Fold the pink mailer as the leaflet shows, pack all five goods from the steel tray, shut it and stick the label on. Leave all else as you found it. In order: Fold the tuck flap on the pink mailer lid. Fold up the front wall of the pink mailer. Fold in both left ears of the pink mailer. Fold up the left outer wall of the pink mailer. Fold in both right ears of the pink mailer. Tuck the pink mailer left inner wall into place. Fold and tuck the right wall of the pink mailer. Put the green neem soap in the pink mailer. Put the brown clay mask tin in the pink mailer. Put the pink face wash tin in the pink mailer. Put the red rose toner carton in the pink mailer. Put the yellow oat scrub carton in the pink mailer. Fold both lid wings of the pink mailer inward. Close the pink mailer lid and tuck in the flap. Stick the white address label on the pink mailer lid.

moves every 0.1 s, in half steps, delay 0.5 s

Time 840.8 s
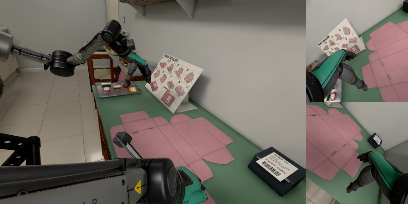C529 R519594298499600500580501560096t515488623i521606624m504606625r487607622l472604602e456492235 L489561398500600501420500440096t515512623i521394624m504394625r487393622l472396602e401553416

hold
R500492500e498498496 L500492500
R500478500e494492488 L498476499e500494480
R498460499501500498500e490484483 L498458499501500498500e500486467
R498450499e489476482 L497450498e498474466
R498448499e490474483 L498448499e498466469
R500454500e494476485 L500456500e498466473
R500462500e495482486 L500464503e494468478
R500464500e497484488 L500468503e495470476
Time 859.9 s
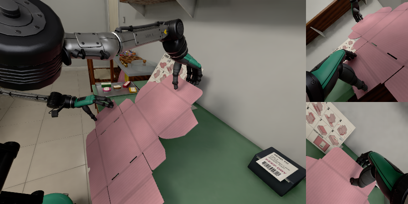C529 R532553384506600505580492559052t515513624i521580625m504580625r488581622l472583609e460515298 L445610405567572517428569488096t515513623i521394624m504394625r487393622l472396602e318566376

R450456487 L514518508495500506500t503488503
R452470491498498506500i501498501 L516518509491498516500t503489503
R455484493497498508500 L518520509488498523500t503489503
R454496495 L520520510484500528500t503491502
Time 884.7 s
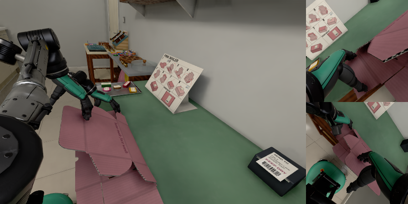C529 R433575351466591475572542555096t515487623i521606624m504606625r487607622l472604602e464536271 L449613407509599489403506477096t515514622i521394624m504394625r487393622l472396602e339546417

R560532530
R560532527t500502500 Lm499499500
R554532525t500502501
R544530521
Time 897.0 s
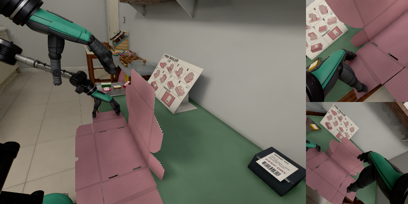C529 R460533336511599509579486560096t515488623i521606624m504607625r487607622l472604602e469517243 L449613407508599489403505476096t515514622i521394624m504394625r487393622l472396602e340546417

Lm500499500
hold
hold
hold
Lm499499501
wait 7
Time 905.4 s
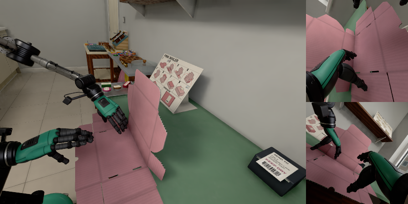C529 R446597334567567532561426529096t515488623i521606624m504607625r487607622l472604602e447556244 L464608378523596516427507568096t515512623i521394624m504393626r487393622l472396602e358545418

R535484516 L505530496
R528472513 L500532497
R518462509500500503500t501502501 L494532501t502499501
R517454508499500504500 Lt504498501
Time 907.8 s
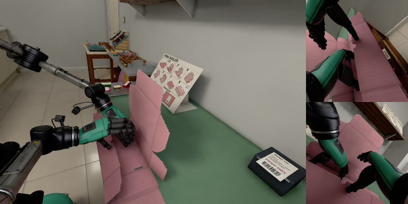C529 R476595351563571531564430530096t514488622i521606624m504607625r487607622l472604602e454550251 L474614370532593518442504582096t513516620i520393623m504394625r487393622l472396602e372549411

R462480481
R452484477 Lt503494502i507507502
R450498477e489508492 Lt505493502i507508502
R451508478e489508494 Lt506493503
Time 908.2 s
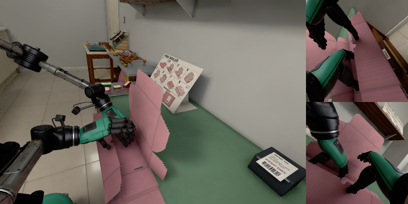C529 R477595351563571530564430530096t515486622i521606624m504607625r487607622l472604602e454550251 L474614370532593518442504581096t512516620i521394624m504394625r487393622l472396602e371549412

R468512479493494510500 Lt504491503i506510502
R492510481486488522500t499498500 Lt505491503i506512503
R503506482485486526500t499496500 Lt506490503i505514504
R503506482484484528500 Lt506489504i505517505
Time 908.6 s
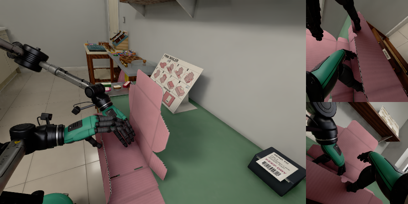C529 R468590346564570531563429530096t516490623i521606624m504607625r487607622l472604602e453551248 L475614370531593518442504581096t513516621i521394624m504394625r487393622l472396602e371549412

R504504485484484528500 Lt507489504
R504506485484484528500 Lt506488504i505515504
R504508488482486527500e518462476 Lt506487504
R504514491481486526500 Lt506486504
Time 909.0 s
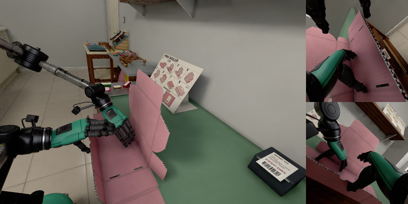C529 R462593341553580529569439540096t516489623i521606624m504607625r487607622l472604602e453548241 L475614370531593519441503581096t513516621i521393623m504394625r487393622l472396602e372549411

R505520496480486527500 Lt506485504
R508524499478488526500 Lt506484504
R507524500478488523500
R506526502476488525500 Lt506483504
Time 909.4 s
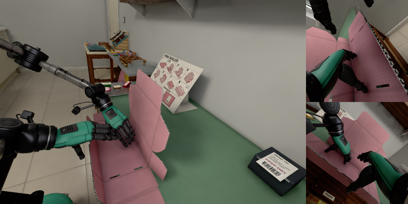C529 R461594338535590524573457553096t515488623i521606624m504607625r487607622l472604602e456542235 L475614369531593518442503581096t513516621i521395625m504394625r487393622l472396602e372549411

R506526502478488526500 Lt506482505
R506526502479488524500e519480522
R509526502479488524500 Lt506482505
R512524504480488523500
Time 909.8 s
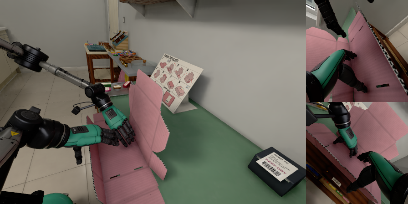C529 R461599336514599510573483567096t515488623i521606624m504607625r487607622l472604602e460535234 L475614370531593519442503581096t513516621i521394624m504394625r487393622l472396602e372549411

R523518510486492515500 Lt507483504
R532512514
R530514513499500502500
R523522510 Lt507484504
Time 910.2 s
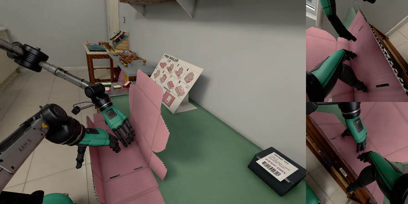C529 R461605335495600493567508574096t515488623i521606624m504607625r487607622l472604602e463532239 L474614370531593519442503581096t513513622i521394624m504394625r487393622l472396602e372549412

R514530505 Lt507485504i504515504
R509534502 Lt507486503
R503528500t499502501
Rt499503501 Lt507487503
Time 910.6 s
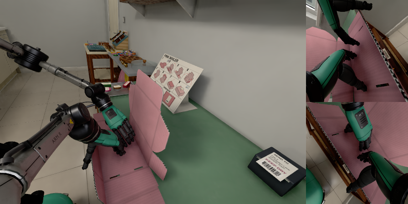C529 R465608337489599487563517576096t516487623i521606624m504607625r487607622l472604602e465531243 L474614370531593519442503581096t513513623i521394624m504394625r487393622l472396602e372549412

Rm500505501 Lt507488503
Lt507489503
Rm501506501 Lt507491502
Rm501507501 Lt507492502
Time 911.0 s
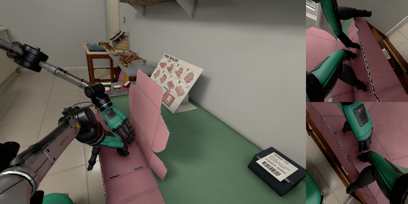C529 R467611339491599489563514576096t515487623i521606624m504603624r487607622l472604602e464533244 L474614370531593519442503581096t513513622i521394624m504394625r487393622l472396602e372549411

Rt501501500m501508501 Lt507493501
Lt507495501
Rm501509501
Rt500499500m501510501
Rm501511501 Lt506494501
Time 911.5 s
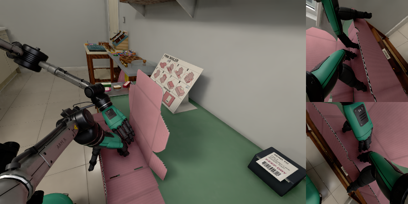C529 R467611339492599490564513576096t514488623i521606624m504603624r487607622l472604602e464533244 L474614370531593519442503581096t513513622i521394624m504394625r487393622l472396602e372549412

Rm500512500
Rm500512500
Rm500513499 Li505515504
Rm500514499
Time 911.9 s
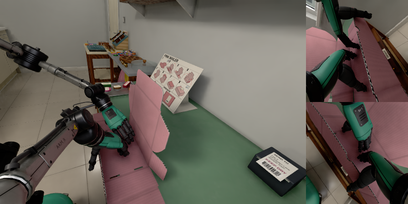C529 R467611339492599490564513576096t515489623i521606624m504603625r487607622l472604602e464533244 L474614370531593519442503581096t513513622i521394624m504394625r487393622l472396602e372549412

hold
Rm501515498 Li506515504
hold
Rm501516497
hold
Rt499500499m501517497
Lt507494502
Rm501518497
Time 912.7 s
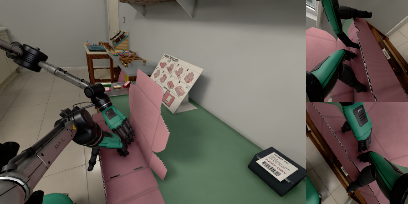C529 R467611338493599490564512576096t515488623i521606624m504604626r487607622l472604602e464533243 L474614370531593519442503581096t512514621i521394624m504394625r487393622l472396602e372549412

hold
Rt500501500
Rt501503501m500519496
Rt501504501
Rt501504502m500520496
Rt501504501
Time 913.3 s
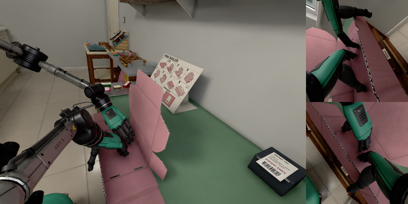C529 R467611338493599490564512576096t515488622i521606624m504604626r487607622l472604602e464533243 L474614370532593518442504581096t512514621i521394624m504394625r487393622l472396602e372549412

hold
Rt500501500m500510498
Rm500508498
Rm500506499
Rm500505499
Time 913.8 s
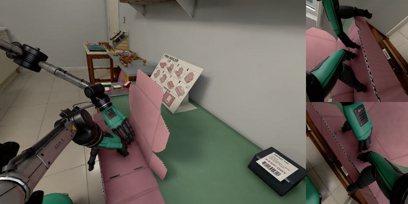C529 R467611338492599490564512576096t515491623i521606624m504611624r487607622l472604602e464533243 L474614370532593518442504581096t512514622i521395624m504394625r487393622l472396602e372549412

Rm500503500
Rm500502500
Rm500501501
Rm500500501
Rm500499502 Li507515504
Rm500497502
Rm500496503 Li506515503
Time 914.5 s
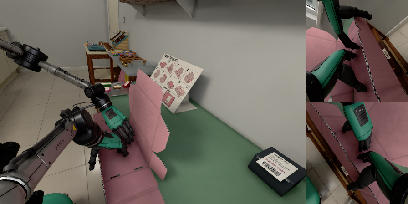C529 R467611338492599490564512576096t516492624i521606624m504613624r487607622l472604602e464533243 L474614370532593518442504581096t512514622i521395624m504394625r487393622l472396602e372549412

Rm500496503 Li506514503
Rm500495503
Rm500494502
Rm500493502
hold
Rm500492503 Li505515504
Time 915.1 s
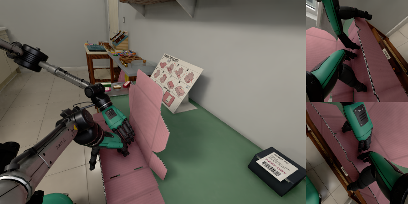C529 R468611339493599490564512576096t516492624i521606624m504611624r487607622l472604602e464533244 L474614370532593518442504581096t513514622i522394624m504394625r487393622l472396602e371549412

R499522494491500508500m500491503
Rm500490503
R498522493
Rm500490503
Rm500489503
Rm500488503
hold
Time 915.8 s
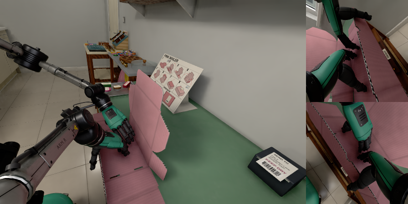C529 R468611339493599490563512576096t516492623i521606624m504610625r487607622l472604602e464533244 L474614370532593518442504581096t513514622i522394624m504394625r487393622l472396602e371549412

Rm499487503
Rm499486503
Li504514503
Rm500485503
hold
Rm500484503
Li504515504
Rm500483503
hold
Rm500483503
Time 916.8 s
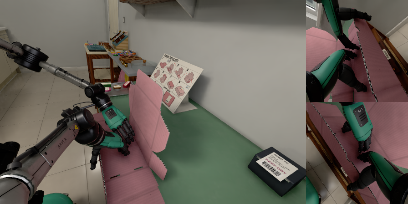C529 R468611339493599490563512577096t516492623i521606624m504609625r487607622l472604602e464533244 L474614370532593518442504581096t513514622i521394624m504394625r487393622l472396602e371549412

Rm500482503
hold
Rm500481503
hold
hold
Rm499481503
hold
Rm499481503
hold
Rm500482503
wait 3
Rm501484502
Rm501485502
hold
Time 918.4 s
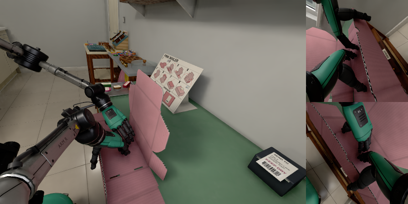C529 R468611339493599491563512577096t516492624i521606624m503605626r487607622l472604602e464533244 L474614370531593518442504581096t513514622i521394624m504394625r487393622l472396602e371549412

Rm500486502
Rm500487502
hold
Rm500488501
hold
Rm500489502
hold
hold
Rm500490502
hold
hold
Rm501490503
Rm501491503
hold
hold
Rm500492502
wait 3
Rm500493502 Li504514503
hold
hold
Li504515504
Rm500494502
hold
hold
Rm500494503
hold
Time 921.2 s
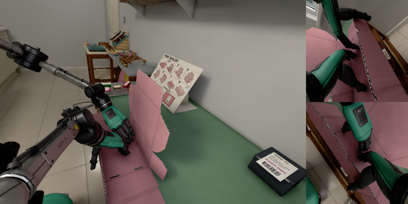C529 R468611339493599490563512576096t516492624i521606624m504605625r487607622l472604602e464533244 L474614370532593518442504581096t513514622i521394624m504394625r487393622l472396602e371549412

Rm500495503
hold
hold
hold
hold
Rm501496501
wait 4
Rm500496502
hold
hold
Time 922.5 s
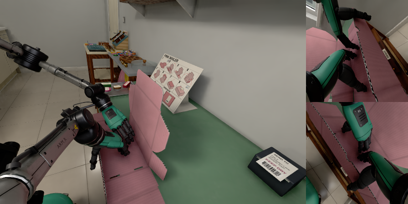C529 R468611339493599490563512576096t516492624i521606624m504606625r487607622l472604602e464533244 L474614370532593518442504582096t513514622i521395624m504394625r487393622l472396602e372549412

hold
hold
hold
Rm500497502
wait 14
Rm500498502
Rm500498503
hold
hold
Rm501498502
hold
Le509488504
Rm500498501 Le519470514
Le525464516
Le525466514
L493532500e526466512
Le528466509
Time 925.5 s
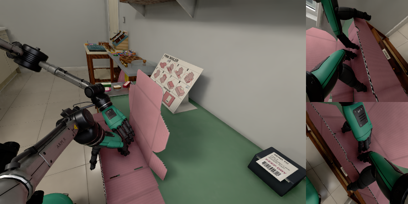C529 R468611339493599490563512576096t516492624i521606624m504606626r487607622l472604602e464533244 L474614369532593518442504582096t512514622i521395624m504394625r487393622l472396602e372547412

Rm501498501 L494530501t505491503i504514504m500502500r500501500l500501500e528466506
L490512503t503490503i502511502m500506500r500505500l500503502e517470508
L486486505i501509501e498474513
L487460508498496503500t503492502i500504500m500506500r500505500
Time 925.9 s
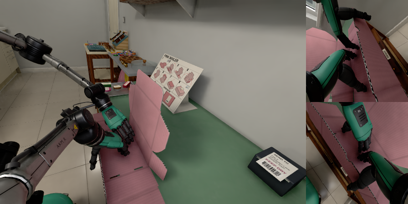C529 R468611339493599490563512576096t516492624i521606624m504606625r487607622l472604602e464533244 L474614370532593518442504582096t512514622i521395624m504394625r487393622l472396602e377539417

Rm500500502 L486444512491490496500m500504501r500505500l500502501
L481442516483482492500t500496501m500502501l500504502
Rm499500502 L477446518480476490500t500499500i500501500m500501500
L476448519477474488500
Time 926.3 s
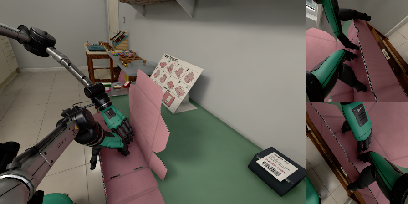C529 R468611339493599490563512576096t516492624i521606624m505605625r487607622l472604602e464533244 L473613370530594519443502582092t514508624i521403627m504399625r488397622l472398603e380531419

L476448519475474486500
L474452518477474488500
Rm500500502 L471458516478474486500
L467472510481472486500
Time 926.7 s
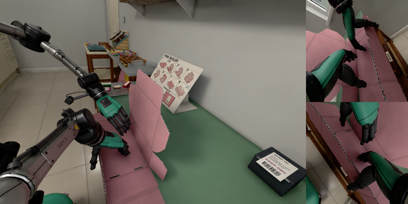C529 R468611339492599490563513576096t516492624i521606624m504606625r487607622l472604602e464533244 L468600373534593513433514573086t515503625i521401625m504402626r488402622l472402605e368529424

Rm500501502 L462488507482470487500
L460496507484468485500
L460496507485468484500
L459496504486468485500
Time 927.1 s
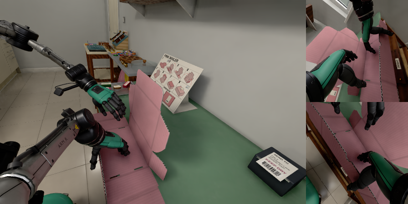C529 R468611339492599490563512576096t516492624i521606624m504606625r487607622l472604602e464533244 L463589376542591504423533555086t515503624i521403625m504403625r488402622l472402606e352531426

L461498505486468485500
L461500505485468484500
Rm499502501 L462502507486468485500e423546417
L471510508489466484500e434554395
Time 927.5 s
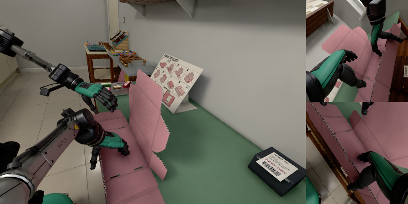C529 R468611339493599490563512576096t516492624i521606624m504606625r487607622l472604602e464533244 L454586377551586503418548530086t515503624i521403625m504403625r488402622l472402606e335539420

L483524512493466482500
Rm500502501 L491534516498464483500
L494538515499464484500e480556314
L500538517498466486500e502540321
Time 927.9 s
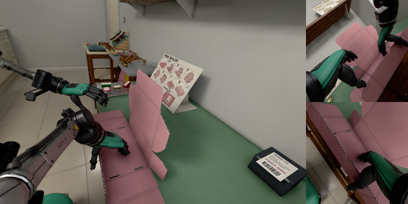C529 R468611339493599490563512576096t516492624i521606624m504606625r487607622l472604602e464533244 L445585379560580507420560505086t515503624i521403625m504403625r488402622l472402606e318549405

L504538521497468488500e522526361
L525528526499478492500
L553514533501490496500e552530511
L573506523500496497500e563532543
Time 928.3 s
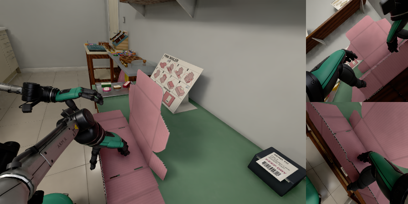C529 R468611339493599490563512576096t516492624i521606624m504606625r487607622l472604602e464533244 L442589382566573519429569486086t515503624i521403625m504403625r488402622l472402606e310559382

L580504503e569528545
Rt499497500 L570498487499502504500e558520533
Rt499496499 L548492483497506508500t501498501e538512526
Rt500496499m500503501 L521482496493512512500e512496564
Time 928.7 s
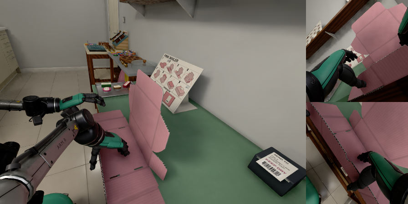C529 R468611339493599490563512576096t516492624i521606624m504607625r487607622l472604602e464533244 L445595387567567531439574472086t515504624i521403625m504403625r488402622l472402606e314566354

L501474516488518519500t503496501e496474622
L488474529485522524500t503496501
L483474532484524525500
Rt499500500 L482480534482524527500
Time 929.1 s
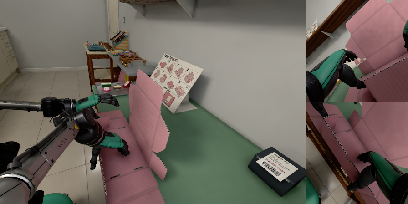C529 R468611339493599490563512576096t515489623i521606624m504606625r487607622l472604602e464533244 L461595386566569530437572471089t513506624i521403625m504403625r488402622l472402606e329572364

L485494539482524527500t500501500
L487508548483522530500
L486524555484520531500t499502499
L487530558483518530500
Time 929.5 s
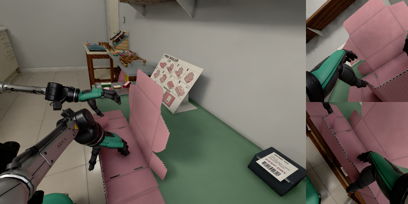C529 R468611339493599490563512576096t516487623i521606624m504606625r487607622l472604602e464533244 L458590390558581513423559476084t516502625i521403625m504403625r488402622l472402606e328563394

Rt500502499 L488532556484516528500
Rt500502500 L491530556485514526500
Rt500503500 L497530553485514526500
Rt500503501 L509530552488514526500
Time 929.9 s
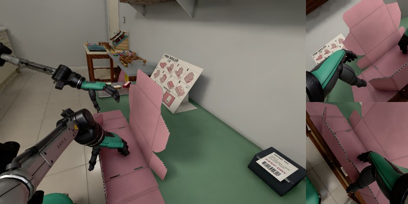C529 R468611339493599490563512576096t515487622i521606624m504606625r487607622l472604602e464533244 L454592399539592495409538485085t516503625i521403625m504403625r488402622l472402606e331541418

Rt500503501 L542532544492516524500
L576532535495518524500
L595530524497518520500
L595528514499516514500
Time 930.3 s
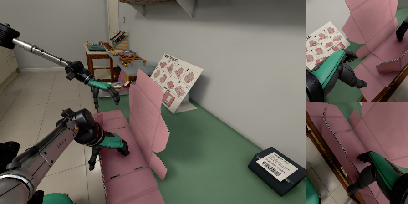C529 R468611339493599490563512576096t515489622i521606624m504606625r487607622l472604602e464533244 L450599410518596481402518494086t515504624i521403625m504403625r488402622l472402606e338528426

L573524490500514507500
L544518465500512503500
L502514461502508501500
L468510466500504500500
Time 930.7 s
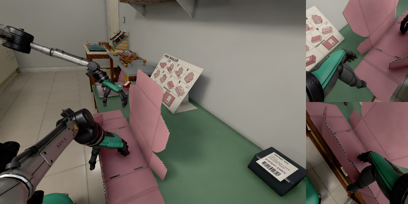C529 R468611339493599490563512576096t515491623i521606624m504606625r487607622l472604602e464533244 L460605417501597476400502505086t515504624i521403625m504403625r488402622l472402606e352534425

Rm499503502 L447508470500502500500
L442504471
L446502462498502499500
Rm500504501 L457502450498504496500e452488514
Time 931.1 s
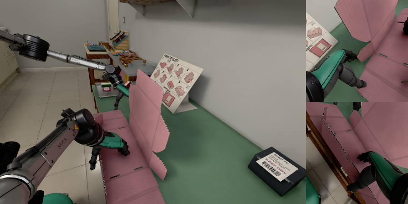C529 R468611339493599490563512576096t516491623i521606624m504606625r487607622l472604602e464533244 L472609413493597475401496515086t515504624i521403625m504403625r488402622l472402606e372539418

L475498441495502494500
L491496436492496491500
L509492434488490489500i501501500
Rm500504500 L524492438487482490500
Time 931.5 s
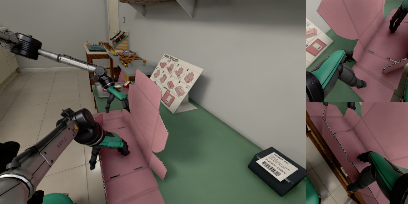C529 R468611339493599490563512576096t516492623i521606624m504606626r487607622l472604602e464533244 L461609406493597476401497517086t515504624i521403625m504403625r488402622l472402606e362539421

L532494444489476492500
L532496451491472496500i501499500
L525496461491468498500
L518496469493464500500t501499501i501498500
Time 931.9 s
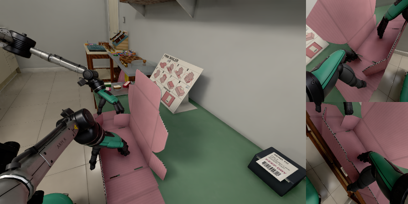C529 R468611339493599490563512576096t516492623i521606624m504606626r487607622l472604602e464533244 L457608391501596471401505514086t515504624i520404625m504403625r488402622l472402606e353538423

L515498474493462502500t503499501
Rt500501500 L514500475493462502500
L515500476496462502500t506499501
L514502478496464502500
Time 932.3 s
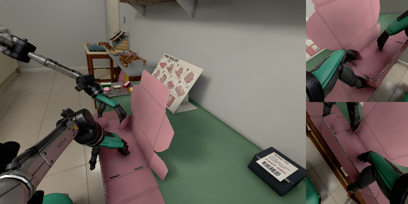C529 R468611339493599490563512576096t516491623i521606624m504606625r487607622l472604602e464533244 L462606380512593465401510492086t513504624i521404626m504403625r488402622l472402606e354544419

L510502487496476502500t504501500
L506504499499490502500t503501499
Lt502502499
L503504502t501502499i499498499
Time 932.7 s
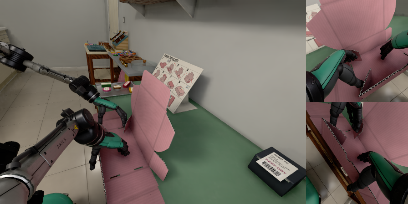C529 R468611339493599490563512576096t516492623i521606624m504607625r487607622l472604602e464533244 L465606375521592466407508464084t513502625i522403626m504403625r488402622l472402606e352554411

hold
Lt499502499
Li500499500
Lt498502500
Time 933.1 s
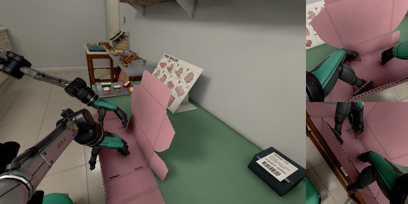C529 R468611339493599490563512576096t516492623i521606624m504607625r487607622l472604602e464533244 L467605373524591467411507454084t517502625i522403626m504403625r488402622l472402606e352557407

Lt498502500
hold
Lt498501500
hold
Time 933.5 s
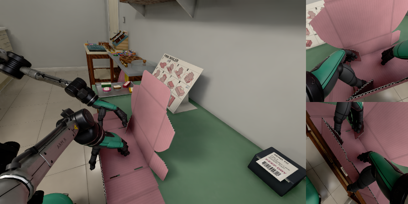C529 R468611339493599490563512576096t516492623i521606624m504607625r487607622l472604602e464533244 L467605373524591467411507454085t517503624i521402625m504403625r488402622l472402606e352557407

L503504502
L505506504
hold
Li500500501
Rm500503501
